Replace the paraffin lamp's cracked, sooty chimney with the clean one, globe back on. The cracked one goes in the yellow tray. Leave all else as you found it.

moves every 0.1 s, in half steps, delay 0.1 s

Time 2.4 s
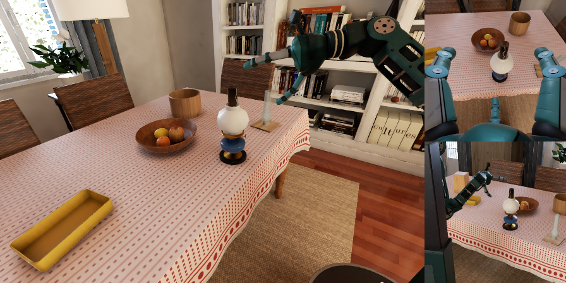C531 R539536399437552558578542547148t500416653i573542653m427542653e618546328

hold
hold
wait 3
R495506502
R494508504
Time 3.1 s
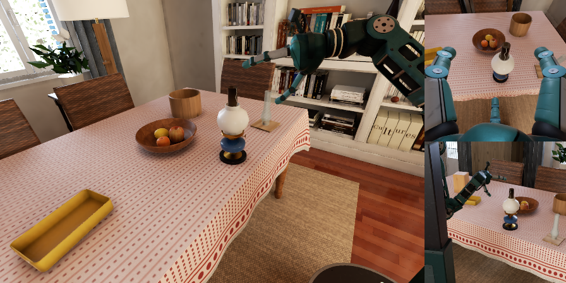C531 R538536399437552558577542547148t500416653i573542653m427542653e618546328

hold
hold
hold
B504500501
B514500504
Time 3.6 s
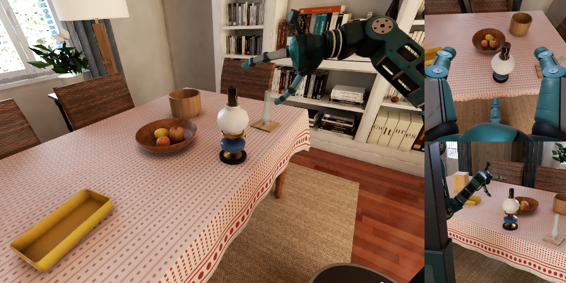C531 R538537399437552558577542547148t500416653i573542653m427542653e617546328

B529500508
B542500512
B553501515
B560501517
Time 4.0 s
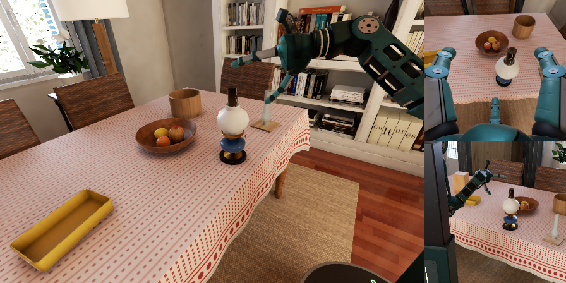C531 R524536400435551556576543549148t500416653i573542653m427542653e602546331

R490506502500500500500 B563501517
B562501517
B558501516
B551500511
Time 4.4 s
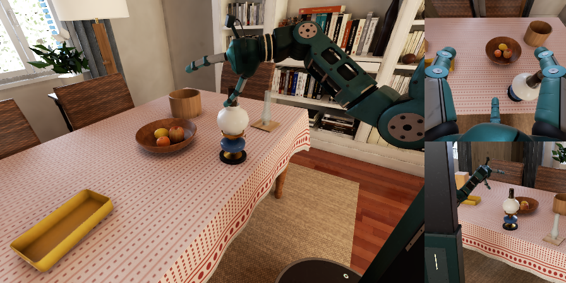C531 R493537399432552552573543553148t500416653i573542653m427542653e576546335

B540500508
B527500511
B511500505
hold
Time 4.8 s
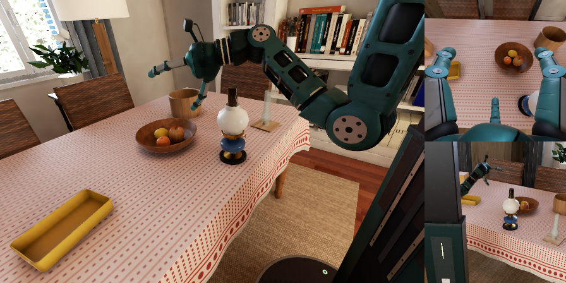C531 R472539400432553551573541555148t500416653i573542653m427542653e566546335

hold
hold
hold
hold
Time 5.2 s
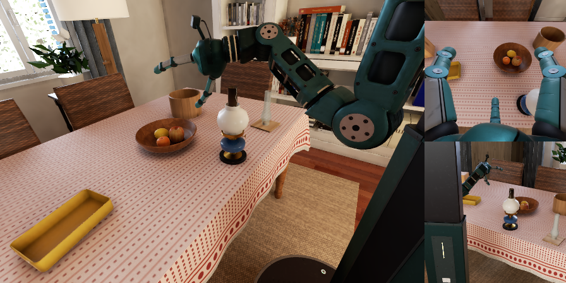C531 R480535398430551551572543555148t500416653i573542653m427542653e567546334

hold
hold
hold
hold
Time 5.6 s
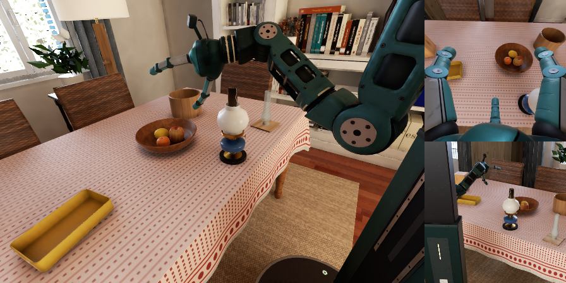C531 R478536397431551551572542555148t500416653i573542653m427542653e564546338

hold
R487514514
R491522509e530516461
R496532507e532530458
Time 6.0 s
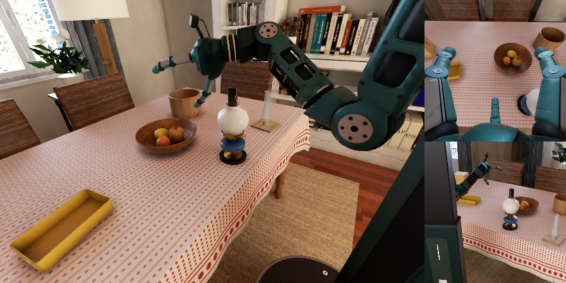C531 R477536399431551551572543555148t500416653i573542653m427542653e563546340

R500544504e532542458
R500552500e533546456
R499558497e532548458
R498554495e530546461
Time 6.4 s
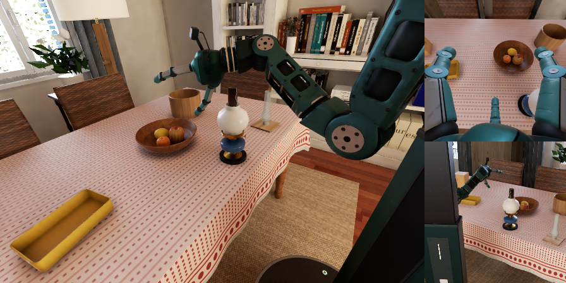C531 R478545400431552551572543554148t500416653i573542653m427542653e564555338

R499548493e525544468
R502540492e519544474
R504540493e514544480
R504540491e511544486
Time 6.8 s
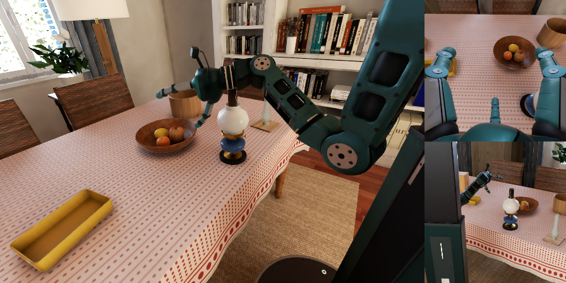C531 R477555401431552551572543554148t500416653i573542653m427542653e566564335

R505540489e506544492
R503542488e502544496
R502542492e498542504
R499544502e496542505
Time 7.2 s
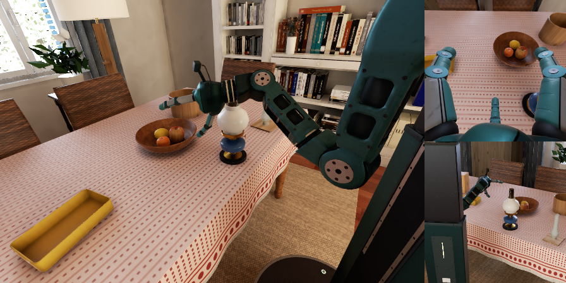C531 R477564399431551551572543555148t500416653i573542653m427542653e567573333

R498548508e496542505
R495550511e496542503
R495544511e496542503
R496532509e496540505
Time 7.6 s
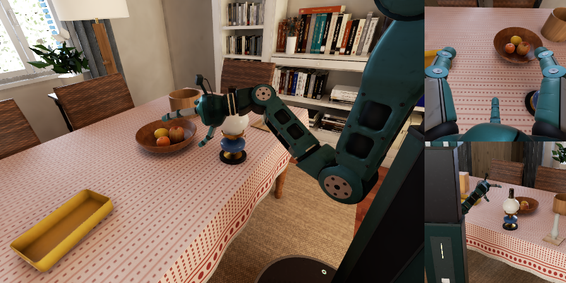C531 R478572399431551551572543555148t500416653i573542653m427542653e567582335

hold
hold
hold
hold
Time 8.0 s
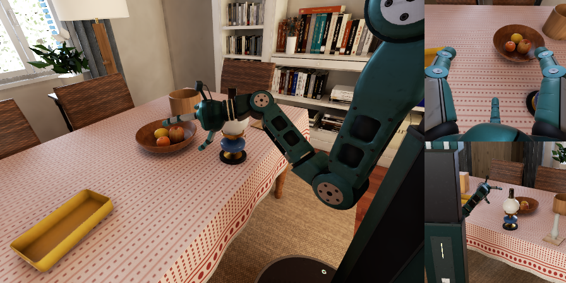C531 R477575400431552551572543555148t500416653i573542653m427542653e566585335

hold
Rt500504499i498499499m494503497
Rt500505501i492496502m493504497
Rt500506501i492495502
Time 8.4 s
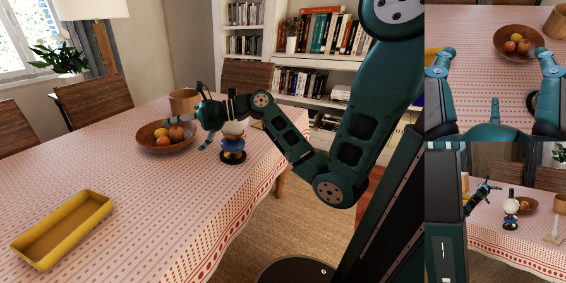C531 R477575399431551551572543555148t500418652i571541652m425543651e567585334

Rt500509502i490494502
Rt500507501
Rt500506500i494496500
Rt500505500i494496499
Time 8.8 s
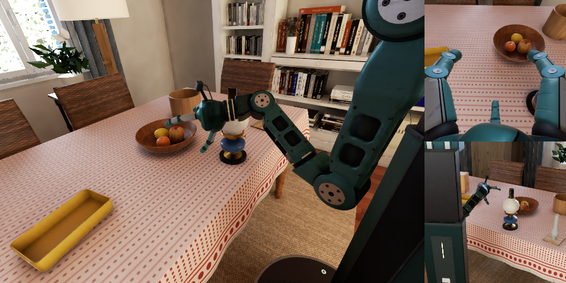C531 R478575399431551551572543555140t500427654i561535655m420546650e567585334

Rt500506500i494497499
Rt500507500i494496499
Rt500507500i494496499
Rt500507500i494497499
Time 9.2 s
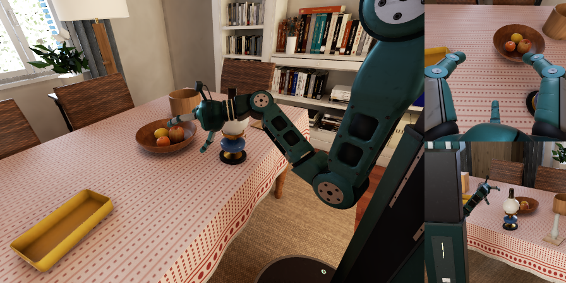C531 R477575400431552551572543555129t500435654i553531653m420546650e567585334

Rt500506499
Rt500506499
Rt500506499
Rt500505499
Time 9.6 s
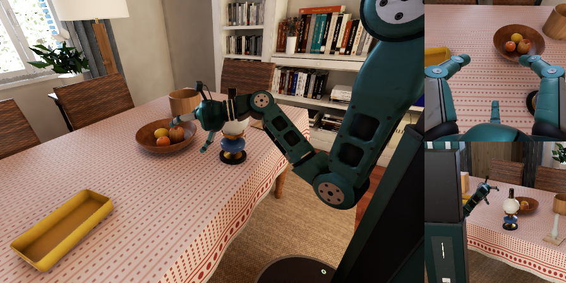C531 R477575400431552551572543555120t500443653i549528653m420546650e567585334

R502502501
hold
Rt500499500
hold
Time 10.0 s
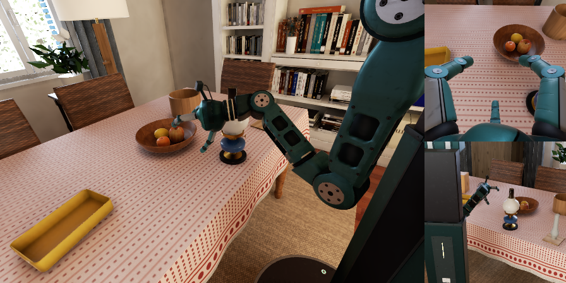C531 R478575400431552551572543555118t500446652i549528653m420546650e567585334

hold
R499490506t500499500
R500474513
R502448523500502500500
R502426532
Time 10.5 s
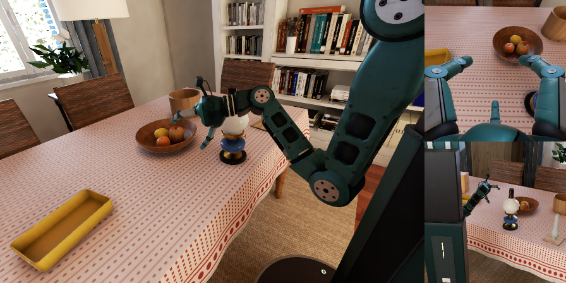C531 R478569402431551551572543554119t500445652i549528653m420546650e564584338

R501410538498502499500
R502402541
R503398544499502497500
R503396544
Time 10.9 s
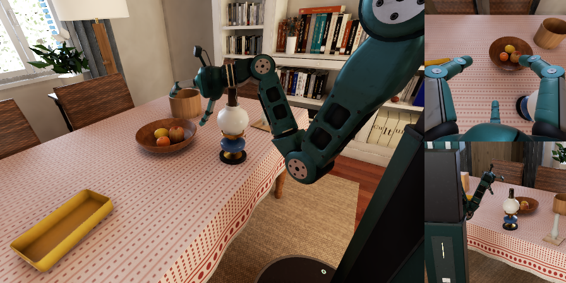C531 R479548410432552551573542553119t500445652i549528653m420546650e553580357

R504396542498502499500
R504398542498502499500
R509400545
R517404546498502499500
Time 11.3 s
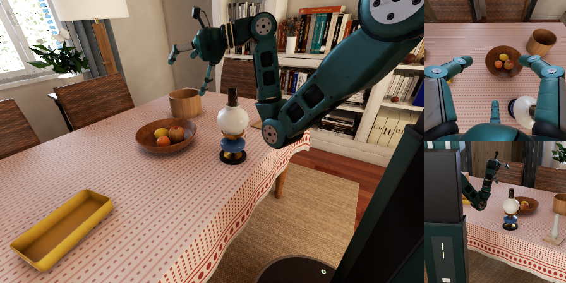C531 R480526419433553552574542552119t500445652i549528653m420546650e543566379

R542420547499504497500
R566444548499506497500
R589474546499506497500
R599502539497506496500
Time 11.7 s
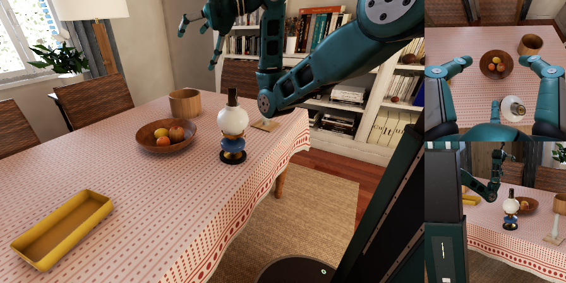C531 R493513429436555553577541549119t500445652i549528653m420546650e548555394

R595534524
R582558509496504498500
R564576491
R552586481499504497500
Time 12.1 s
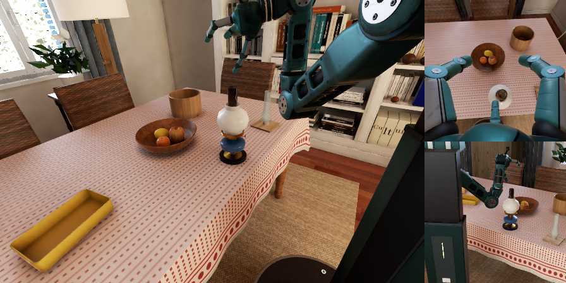C531 R511523431438557554578542546119t500445652i549528653m420546650e562563389

R543592476
R541594475
R541594475498502499500
R543594476
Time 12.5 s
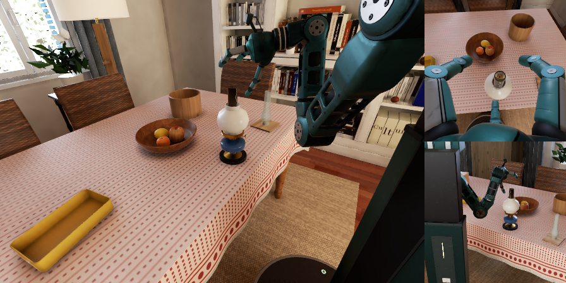C531 R520542426439557555580541545119t500445652i549528653m420546650e569576370

R543594476
R541592475497502496500
R537582478
R531570482
